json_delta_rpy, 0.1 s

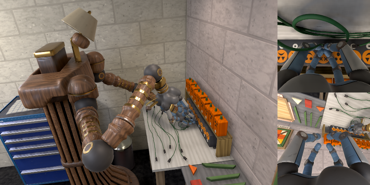R 571 -353 411, 42 11 -90, 44 84 31, 35, tips 0 -28 179, 27 0 178, 0 27 178, -27 0 178. L 800 79 44, 80 -4 -60, -39 72 -57, 4, tips 0 16 177, 17 -6 177, 2 -8 172, -9 3 172. Base. Camera 364 -1204 986, 2 90 -44, 99 -7 -10

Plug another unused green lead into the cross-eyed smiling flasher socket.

{"left": {"grip": 0.03, "thumb": {"thumb_x": 0.0, "thumb_y": 1.2, "thumb_z": 0.2}, "index": {"index_x": 1.2, "index_y": -0.2, "index_z": 0.3}, "ring": {"ring_x": -1.1, "ring_y": 0.1, "ring_z": 0.3}}}
